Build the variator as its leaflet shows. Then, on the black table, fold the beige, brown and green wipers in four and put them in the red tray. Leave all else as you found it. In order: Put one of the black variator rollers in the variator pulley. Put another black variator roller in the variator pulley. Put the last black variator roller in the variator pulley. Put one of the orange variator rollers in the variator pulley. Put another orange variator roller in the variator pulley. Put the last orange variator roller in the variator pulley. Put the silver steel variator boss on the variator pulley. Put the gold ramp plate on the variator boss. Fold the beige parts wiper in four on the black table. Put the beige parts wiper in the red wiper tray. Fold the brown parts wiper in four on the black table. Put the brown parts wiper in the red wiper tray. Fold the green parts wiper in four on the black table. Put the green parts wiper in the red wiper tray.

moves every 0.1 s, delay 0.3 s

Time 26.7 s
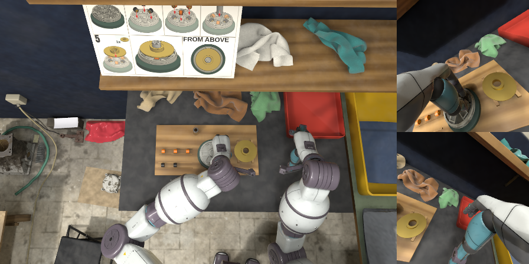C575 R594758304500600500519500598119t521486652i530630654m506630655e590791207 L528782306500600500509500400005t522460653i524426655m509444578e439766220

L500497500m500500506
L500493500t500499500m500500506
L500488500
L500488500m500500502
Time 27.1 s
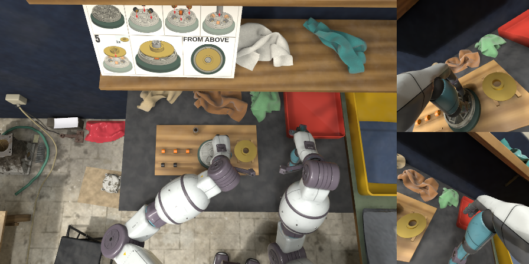C575 R594758304500600500519500598119t521486652i530630654m506630655e590791207 L528782306500600500509500400009t521463654i523421655m509446586e439766220

L500493500
hold
hold
L496498500500504500500t500502500i500499500
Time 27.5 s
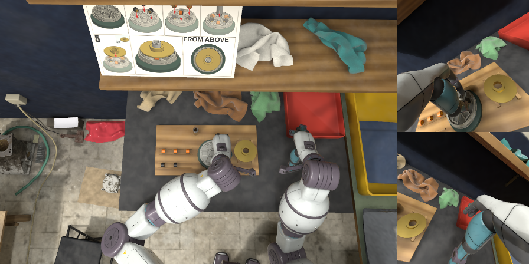C575 R594758304500600500519500598119t521486652i530630654m506630655e590791207 L528778306500600500509500400008t521462653i524421655m509446592e439765222

L491495500500508500500t500503500i500497500
L483493500500512500500
L480493500500515500500i499498500e467469485
L477494500500517499500e464465481
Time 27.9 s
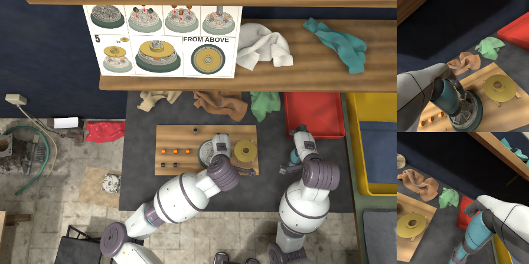C575 R594758304500600500519500598119t521486652i530630654m506630655e590791207 L528778306500600500506500400009t521463654i524421655m509446593e438764222

L477497498500518499500e465464479
L477500497500518499500e466464477
L477500496500518499500e468459478
L476500496500518499500
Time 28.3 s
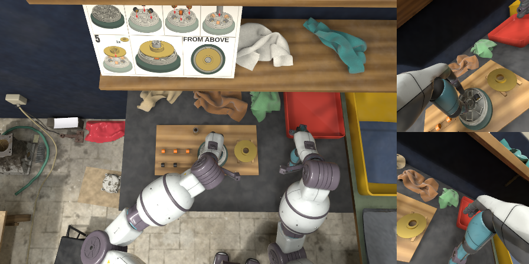C575 R593758304500600500519500598119t521486652i530630654m506630655e590791207 L520775306499600500485500401012t521465653i523419655m509446593e427753217

L474500495500517499500
L474500494500517499500
L474501493500518499500
L475501494500517499500
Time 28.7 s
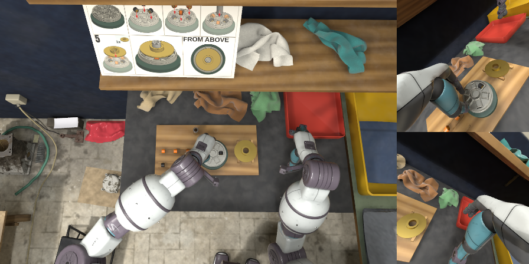C575 R594758304500600500519500598119t521486652i530630654m506630655e590791207 L511775304499600500461500408012t521465653i523418655m509446593e414738208

L477501494499516500500
L480501494499514500500e490457494
L482501495500513500500e494481490
L483502495500513499500e497506484
